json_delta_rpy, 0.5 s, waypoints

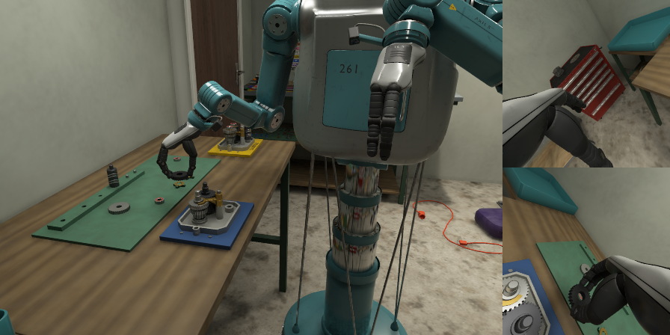R 298 -443 118, 1 -2 -100, 51 -86 2, 38, tips 15 19 124, 24 71 125, 6 72 125. L 468 66 316, 0 0 -100, -100 0 0, 96, tips 15 12 123, 21 -106 124, 4 -106 125. Base. Camera 1014 95 471, -85 -38 -37, -40 91 -2

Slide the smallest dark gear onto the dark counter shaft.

{"right": {"position": {"x": 6.3, "y": 80.5, "z": 6.2}, "rotation": {"roll": 0.2, "pitch": 0.2, "yaw": 0.1}, "grip": 0.24, "thumb": {"thumb_x": 0.5, "thumb_y": 8.8, "thumb_z": -1.2}, "index": {"index_x": -0.8, "index_y": -4.3, "index_z": -0.8}, "middle": {"middle_x": 0.0, "middle_y": -4.1, "middle_z": -1.1}}, "left": {"position": {"x": -0.1, "y": 0.1, "z": -0.1}}}
